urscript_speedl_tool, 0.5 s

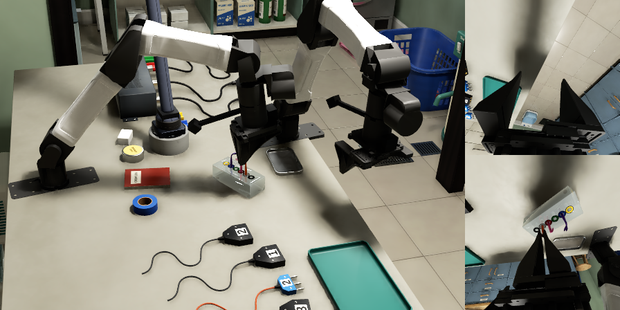R 33 809 1282, 15 98 10, -35 -4 94, 6. L 280 777 1220, -2 100 -1, 89 2 45, 75. Camera 889, 1 53 85, 100 -2 0

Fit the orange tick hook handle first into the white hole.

speedl(in_tool([0.001, 0.000, 0.007, 0.00, 0.00, 0.00]), a=5) # right
rq_move(185) # right
speedl(in_tool([0.000, 0.000, 0.000, 0.00, 0.00, 0.00]), a=5) # left
rq_move(0) # left
